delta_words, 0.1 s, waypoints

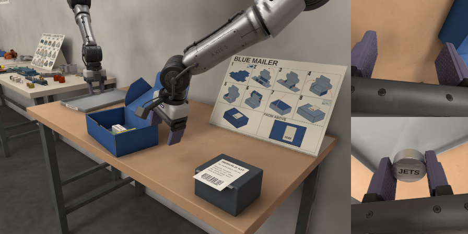R -379 328 1282, 0 100 0, 85 0 52, 41. L -29 290 700, -19 95 26, -57 -32 75, 80. Base. Camera 409, 0 34 94, 100 0 0

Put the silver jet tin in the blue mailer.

R right 34 up 28 near 120 tipaway 0 close 1 L right 2 up 1 near 1 tipaway 0 B500500501
